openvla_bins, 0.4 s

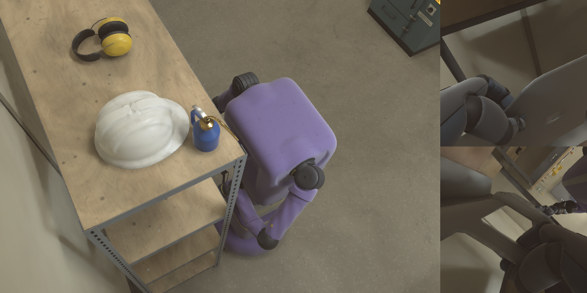R -329 -30 2052, -68 63 -38, 73 63 -26, 0, tips 17 37 102, 26 40 104, 7 40 104. L -85 229 1900, -39 18 91, 85 -30 42, 0, tips 19 -36 104, 26 -47 107, 7 -47 107. Camera 2762, 5 -46 -89

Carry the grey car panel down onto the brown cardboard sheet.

154 118 139 120 111 135 0 128 128 128 128 128 128 128 128 128 155 120 144 140 156 115 2 128 128 128 128 128 128 128 128 128
